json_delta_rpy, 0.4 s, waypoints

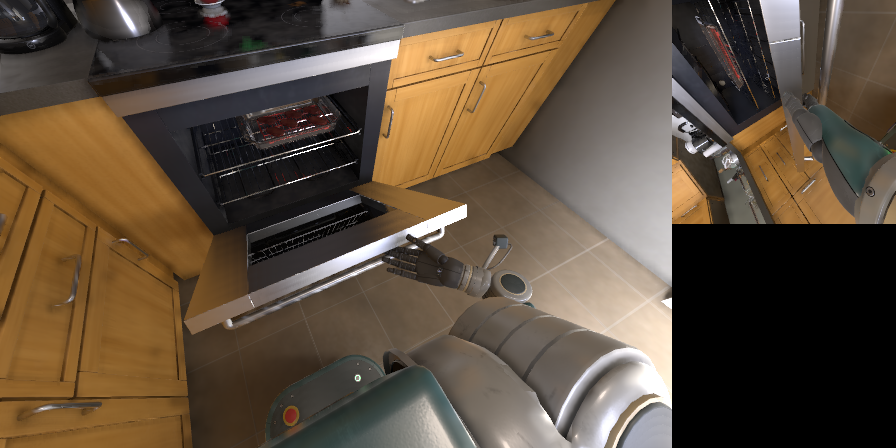R 299 -283 672, 53 72 44, 60 5 -80, 32, tips 56 104 74, 19 148 89, 4 153 102, -17 145 98, -39 122 87. Base. Head -25 55. Camera 114 -34 1152, 52 -24 -82, -42 -91 0

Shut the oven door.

{"arm": {"position": {"x": 71.3, "y": -2.6, "z": 87.0}, "rotation": {"roll": 0.5, "pitch": -5.7, "yaw": 0.1}, "grip": 0.29, "thumb": {"thumb_x": 0.0, "thumb_y": 0.0, "thumb_z": 1.0}, "index": {"index_x": 23.0, "index_y": -8.2, "index_z": 6.2}, "middle": {"middle_x": 0.1, "middle_y": -0.2, "middle_z": 0.8}, "ring": {"ring_x": -0.3, "ring_y": -0.5, "ring_z": -0.3}, "little": {"little_x": -0.9, "little_y": 2.2, "little_z": -3.1}}, "head": {"pan": 0.1, "tilt": 0.0}}
